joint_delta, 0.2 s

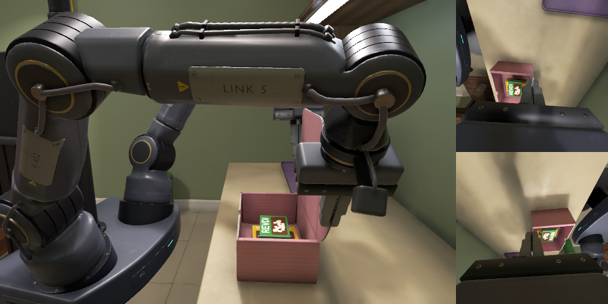R joints 7 39 14 55 0 92 -97, 561 -185 150, -10 48 -87, -98 -20 0, 2. L joints -6 26 19 77 -17 79 -53, 500 109 173, 5 -20 -98, 98 21 1, 2. Torso joints 326. Base. Camera 532 -602 341, -27 93 -24, 96 27 -1

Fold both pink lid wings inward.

R501496499506502495505501 L499498498502500499508501 B500500500
